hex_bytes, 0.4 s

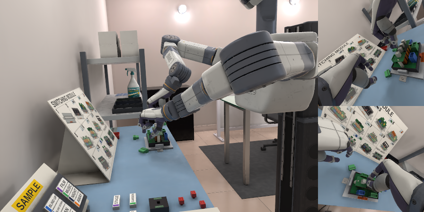R -22 235 971, 0 100 0, -100 0 10, 0, tips 15 38 124, 18 49 125, 6 44 69, -10 41 61, -22 40 56. L -55 254 855, -36 89 28, 69 46 -55, 10, tips 16 -29 124, 15 -65 125, 6 -43 74, -10 -40 66, -21 -39 60. Base. Camera 351, -1 18 98, 100 6 0

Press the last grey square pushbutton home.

8017FE8708057F7801FFF7FF80C807800800800800800800800800800800800800800800800800800800E4F800800800800800800800800800800800800800800800800800800
